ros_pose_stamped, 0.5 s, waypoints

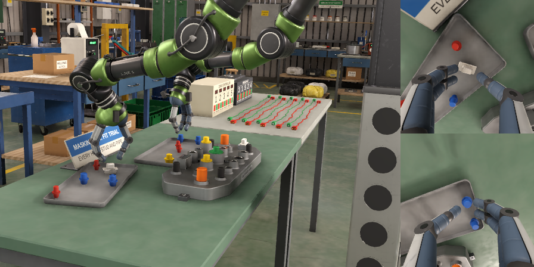R 609 -234 59, 0 -8 -100, -8 -99 8, 23, tips 0 -20 145, 12 19 146, -12 20 146. L 593 206 58, 1 2 -100, -57 -82 -3, 34, tips 0 26 145, 12 -24 147, -12 -25 147. Base. Camera -223 1313 430, 43 -88 -22, -90 -44 3
right_pose: {position: {x: 0.6090, y: -0.2339, z: 0.0591}, orientation: {x: 0.998, y: -0.041, z: -0.001, w: 0.040}}
right_gripper: {position: 0.0225}
right_thumb: {thumb_x: 0.0000, thumb_y: -0.0202, thumb_z: 0.1450}
right_index: {index_x: 0.0115, index_y: 0.0190, index_z: 0.1464}
right_middle: {middle_x: -0.0115, middle_y: 0.0198, middle_z: 0.1463}
left_pose: {position: {x: 0.5927, y: 0.2060, z: 0.0578}, orientation: {x: -0.954, y: 0.298, z: -0.004, w: 0.013}}
left_gripper: {position: 0.0335}
left_thumb: {thumb_x: 0.0000, thumb_y: 0.0258, thumb_z: 0.1454}
left_index: {index_x: 0.0115, index_y: -0.0244, index_z: 0.1466}
left_middle: {middle_x: -0.0115, middle_y: -0.0252, middle_z: 0.1465}
base: {forward: 0.0000, left: 0.0000, turn_left: 0.000}

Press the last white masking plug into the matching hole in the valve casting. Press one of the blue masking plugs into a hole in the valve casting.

right_pose: {position: {x: 0.6090, y: -0.2339, z: 0.0431}, orientation: {x: 0.999, y: -0.036, z: 0.000, w: 0.039}}
right_gripper: {position: 0.0221}
right_thumb: {thumb_x: 0.0000, thumb_y: -0.0203, thumb_z: 0.1450}
right_index: {index_x: 0.0115, index_y: 0.0190, index_z: 0.1465}
right_middle: {middle_x: -0.0115, middle_y: 0.0200, middle_z: 0.1463}
left_pose: {position: {x: 0.5909, y: 0.2051, z: 0.0438}, orientation: {x: -0.956, y: 0.294, z: -0.004, w: 0.014}}
left_gripper: {position: 0.0339}
left_thumb: {thumb_x: 0.0000, thumb_y: 0.0257, thumb_z: 0.1451}
left_index: {index_x: 0.0115, index_y: -0.0249, index_z: 0.1463}
left_middle: {middle_x: -0.0115, middle_y: -0.0253, middle_z: 0.1465}
base: {forward: -0.0002, left: 0.0001, turn_left: 0.000}
